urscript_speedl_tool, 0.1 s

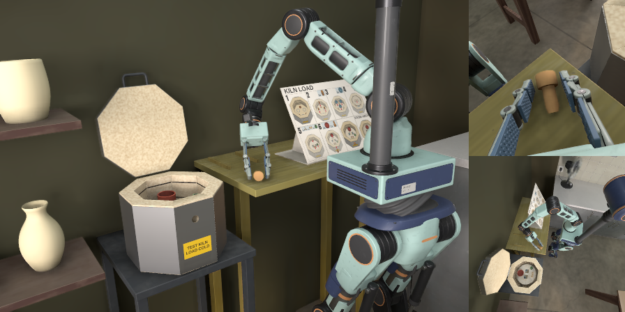R 57 424 1265, 3 66 -75, -100 0 -4, 46. Base. Camera 1370, -1 28 96, 100 5 0

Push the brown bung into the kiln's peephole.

speedl(in_tool([0.010, 0.002, 0.002, -0.03, -0.55, -0.03]), a=5)
rq_move(171)
set_base([0.000, 0.000, 0.00])
